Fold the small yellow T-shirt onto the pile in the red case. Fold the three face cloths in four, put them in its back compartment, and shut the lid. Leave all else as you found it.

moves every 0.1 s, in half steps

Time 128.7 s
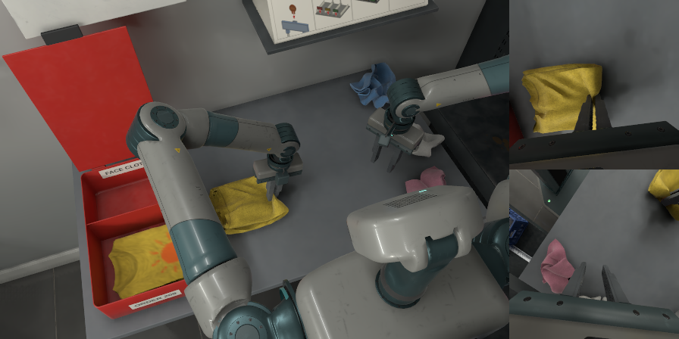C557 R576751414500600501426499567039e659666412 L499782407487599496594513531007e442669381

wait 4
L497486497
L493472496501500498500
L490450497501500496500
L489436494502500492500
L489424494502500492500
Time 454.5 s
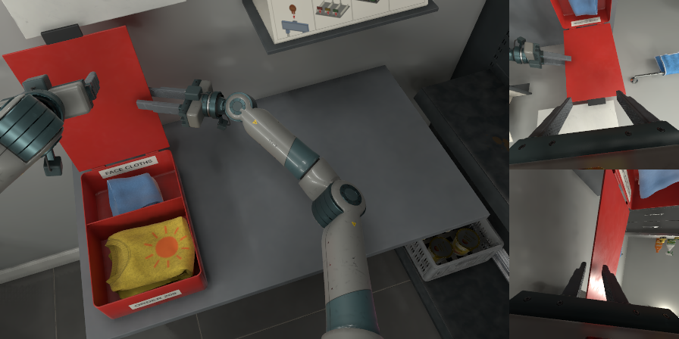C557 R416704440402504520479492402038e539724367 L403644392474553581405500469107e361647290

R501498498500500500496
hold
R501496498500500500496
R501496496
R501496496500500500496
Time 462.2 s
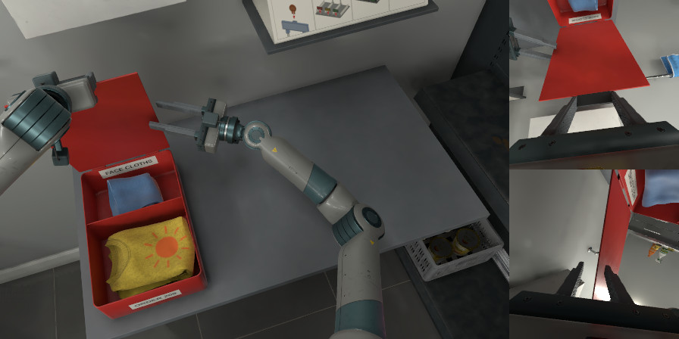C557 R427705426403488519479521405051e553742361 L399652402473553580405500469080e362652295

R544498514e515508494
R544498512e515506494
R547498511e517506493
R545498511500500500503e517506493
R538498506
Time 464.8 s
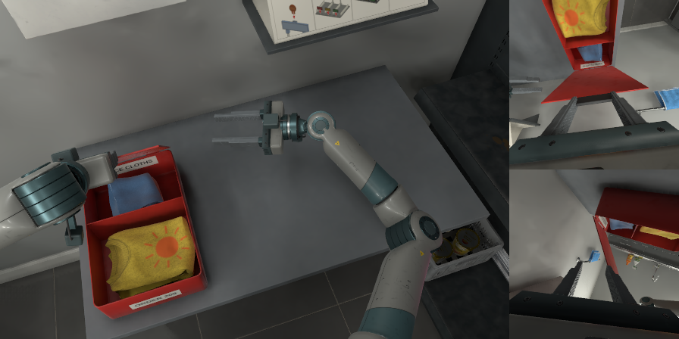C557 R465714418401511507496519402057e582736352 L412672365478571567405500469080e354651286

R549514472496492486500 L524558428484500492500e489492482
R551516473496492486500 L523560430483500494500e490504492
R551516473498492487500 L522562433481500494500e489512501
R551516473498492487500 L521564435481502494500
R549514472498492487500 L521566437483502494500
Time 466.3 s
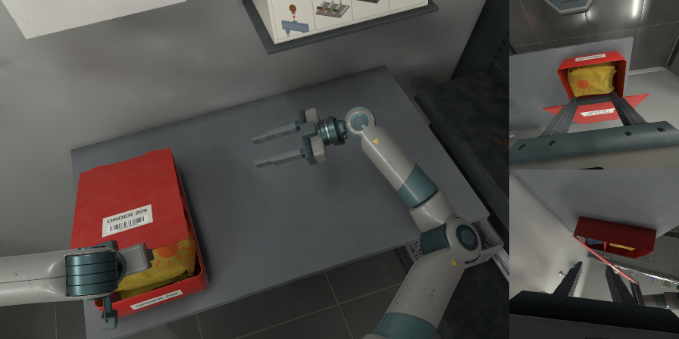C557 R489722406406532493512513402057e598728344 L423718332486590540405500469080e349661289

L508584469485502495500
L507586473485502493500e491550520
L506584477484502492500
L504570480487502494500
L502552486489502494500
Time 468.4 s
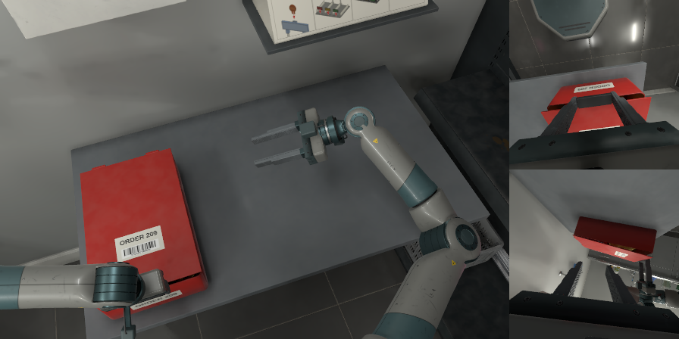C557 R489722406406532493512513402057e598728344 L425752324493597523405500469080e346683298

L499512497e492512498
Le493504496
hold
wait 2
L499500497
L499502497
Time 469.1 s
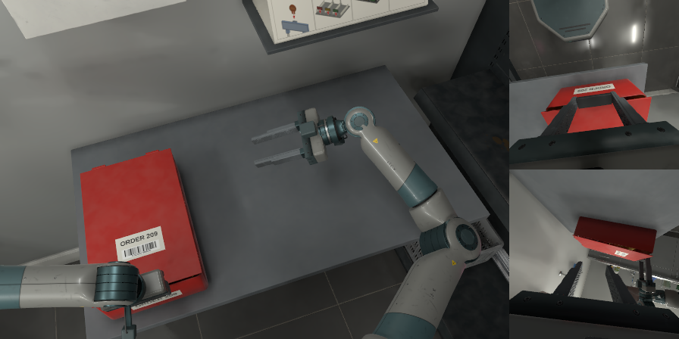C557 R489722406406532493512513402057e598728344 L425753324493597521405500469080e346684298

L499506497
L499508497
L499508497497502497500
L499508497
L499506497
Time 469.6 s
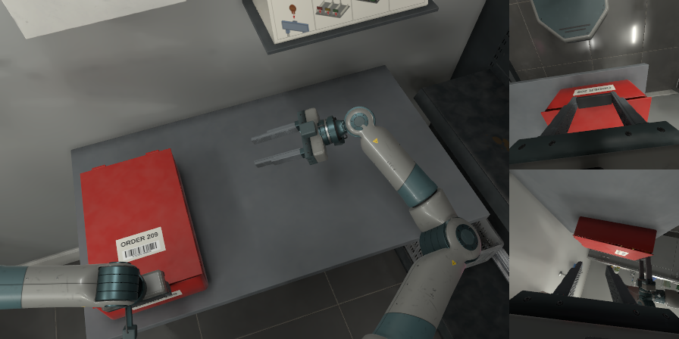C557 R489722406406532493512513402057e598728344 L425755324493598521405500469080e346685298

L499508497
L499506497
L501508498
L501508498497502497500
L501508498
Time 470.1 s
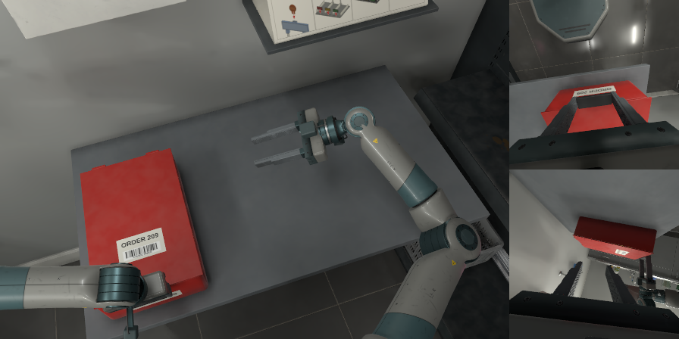C557 R489722406406532493512513402057e598728344 L425757324493598520405500469080e346686299

L501508498
L499498497501500498500
hold
hold
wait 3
L499498504499502497500
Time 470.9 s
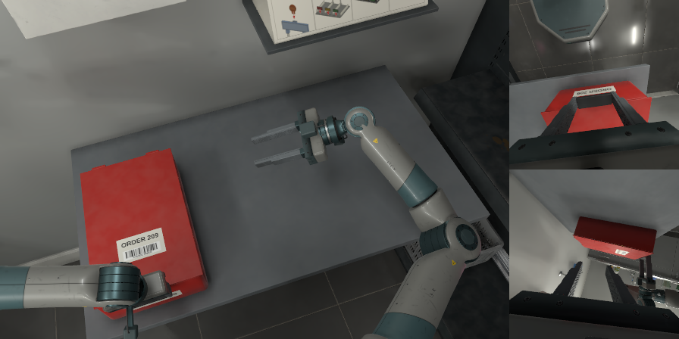C557 R489722406406532493512513402057e598728344 L425757324493598520405500469080e346686299

L496498511
L493500521
L488500530
L487500532
L489500534
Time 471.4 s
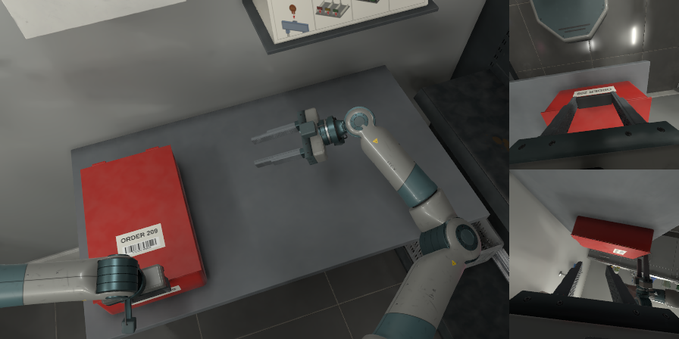C557 R489722406406532493512513402057e598728344 L424757328494598519405500470080e345688298

L489500532
L489500534
L489500534
L489500534
L489500534
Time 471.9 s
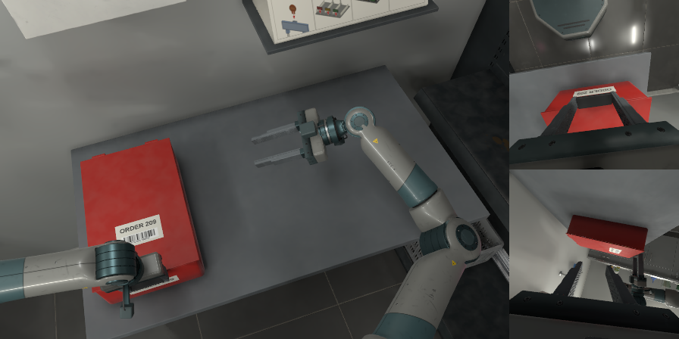C557 R489722406406532493512513402057e598728344 L422757335494598519405500470080e345689298

L489500534
L487500534
L487500534
L487500534
L488500536
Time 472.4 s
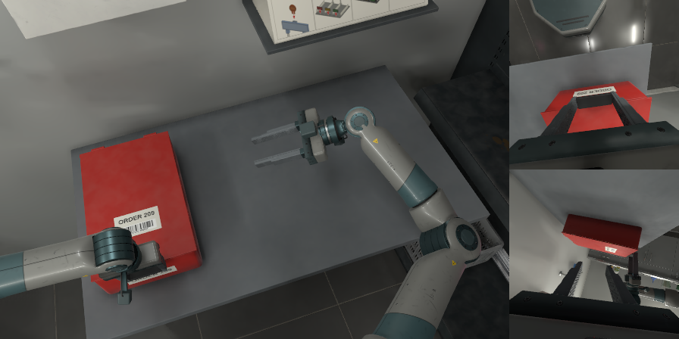C557 R489722406406532493512513402057e598728344 L420757341494598518405500470080e345690298

L488500536
L488500536e498502499
L489500534
L489500534
L488500536
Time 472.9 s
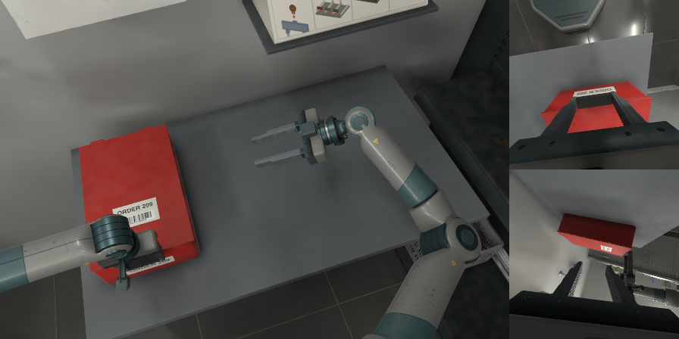C557 R489722406406532493512513402057e598728344 L418757348494598518405500470080e345690299

L488502536
L489502534
L489502532
L488502530
L490502524
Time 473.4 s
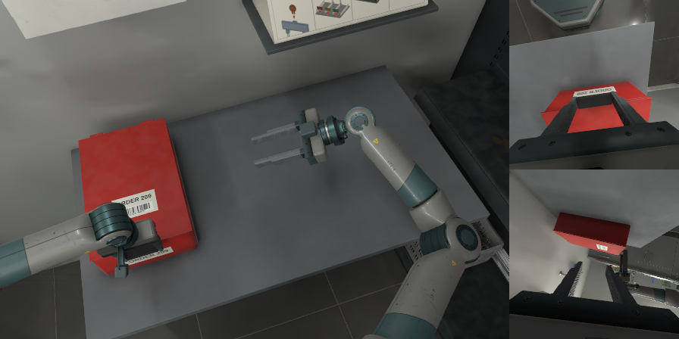C557 R489722406406532493512513402057e598728344 L416757355494598518405500470080e346691300

hold
hold
hold
L499500497500500500500
hold
hold
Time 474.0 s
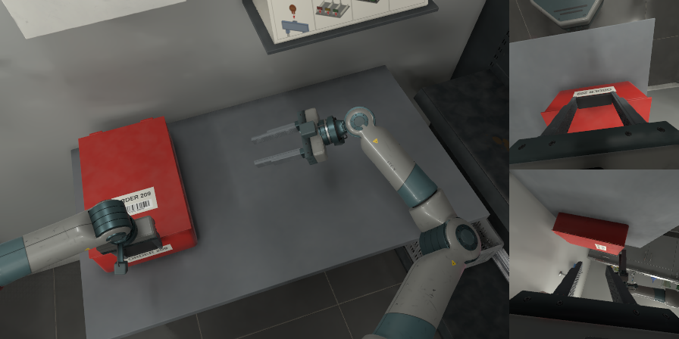C557 R489722406406532493512513402057e598728344 L415757356494598518405500470080e346691300

hold
L499498497
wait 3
L499498497500500500520
hold
hold
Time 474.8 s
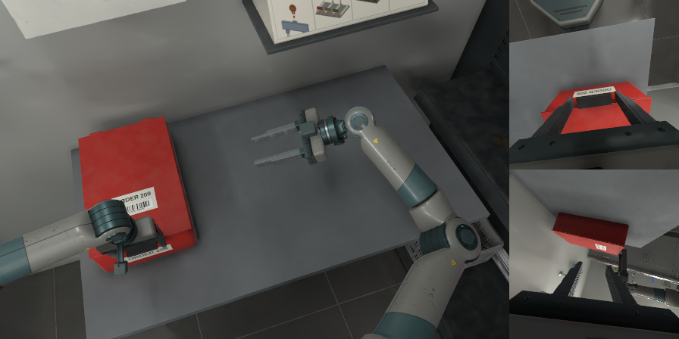C557 R489722406406532493512513402057e598728344 L415757356494598518405500470100e346691300

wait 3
L501488496503500499500
L502478492503500497506
L506462483
L507450473503500499508
L506444468
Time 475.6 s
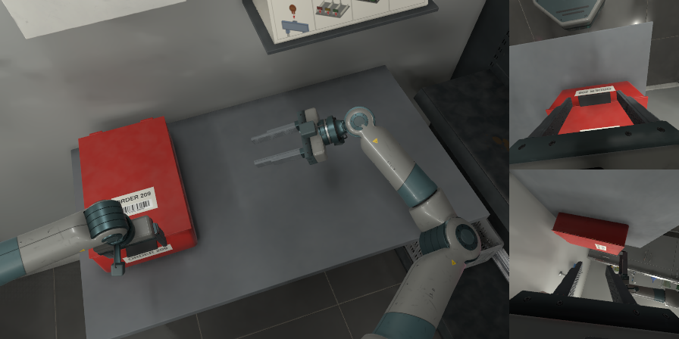C557 R489722406406532493512513402057e598728344 L416753354495598519405501470108e345688298

L504442468
L500442468
L495444469
L490444467
L486444466
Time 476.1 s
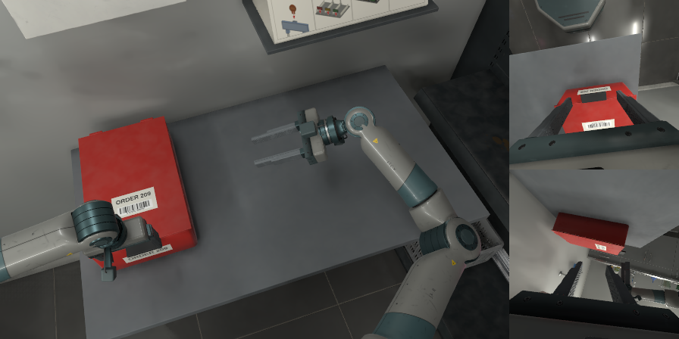C557 R489722406406532493512513402057e598728344 L416741348495598520405501470108e344681295

L480444464
L476446465
L470448463e480472464
L464448463
L460448462
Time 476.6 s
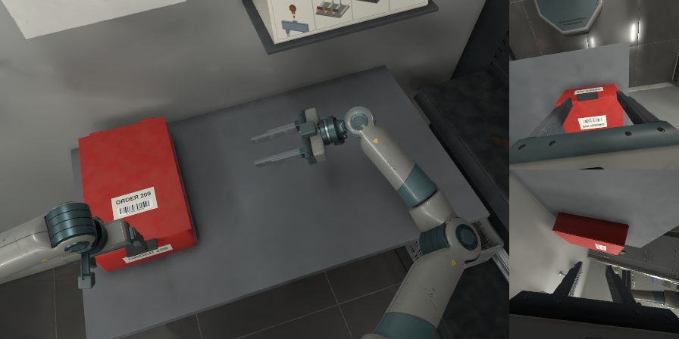C557 R489722406406532493512513402057e598728344 L411728340495598520405501470108e340675287

L458450461
L462460469
L470470475
L482482486
hold
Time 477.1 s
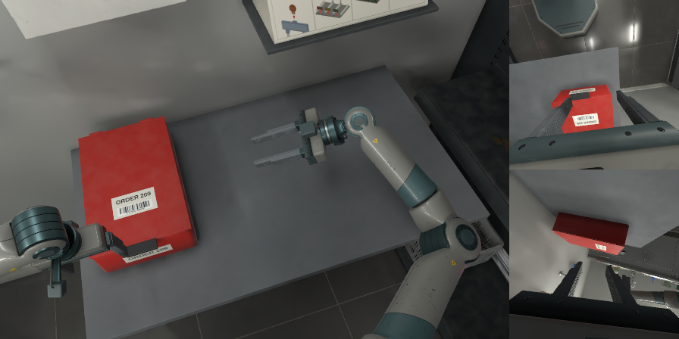C557 R489722406406532493512513402057e598728344 L404720334495598520405502470108e335673279

hold
hold
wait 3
L498500499
hold
hold
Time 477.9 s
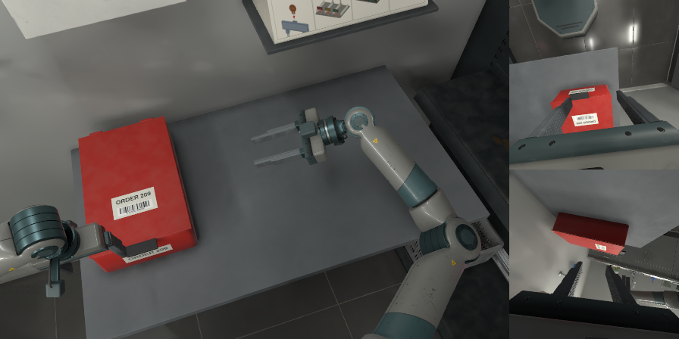C557 R489722406406532493512513402057e598728344 L403720334495598520405501470108e335673279

hold
hold
hold
hold
hold
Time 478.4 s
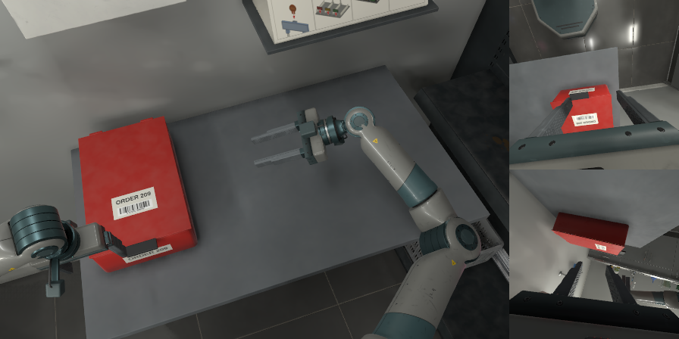C557 R489722406406532493512513402057e598728344 L403720334495598520405501470108e335673279

hold
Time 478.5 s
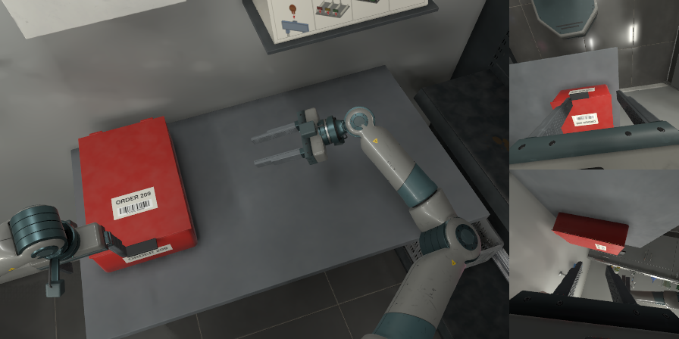C557 R489722406406532493512513402057e598728344 L403720334495598520405501470108e335673279

hold
hold
hold
hold
hold
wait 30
done
